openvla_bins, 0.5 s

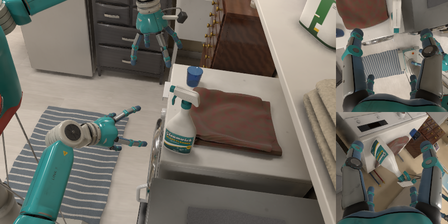R -120 51 852, 58 -4 81, 43 -83 -36, 126, tips 0 -73 123, 72 0 123, 0 73 123, -72 0 123. L -31 -168 820, 14 76 64, 44 53 -73, 126, tips 0 73 123, 73 0 123, 0 -73 123, -73 0 123. Camera 1660, 11 -71 -69

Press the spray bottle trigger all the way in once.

128 128 128 128 128 128 255 128 128 128 128 128 128 128 128 128 128 128 128 117 123 130 128 128 128 255 128 127 128 128 128 128 128 128 128 128 128 128
